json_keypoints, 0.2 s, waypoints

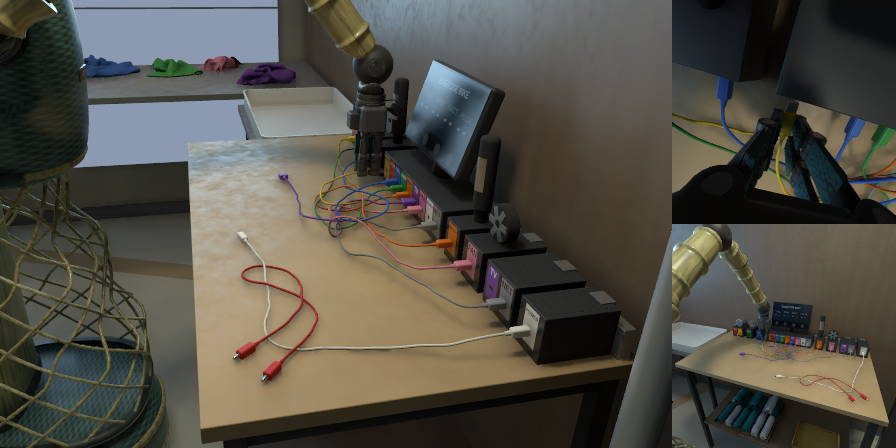R 822 -111 47, -1 0 -100, 10 -100 -1, 15. Base. Camera 564 -1401 523, 13 89 -43, 99 -13 2
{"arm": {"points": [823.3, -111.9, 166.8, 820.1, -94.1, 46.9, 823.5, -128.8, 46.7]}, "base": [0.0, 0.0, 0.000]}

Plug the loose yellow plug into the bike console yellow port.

{"arm": {"points": [827.6, -112.8, 166.9, 825.1, -102.2, 46.9, 827.1, -122.3, 46.8]}}
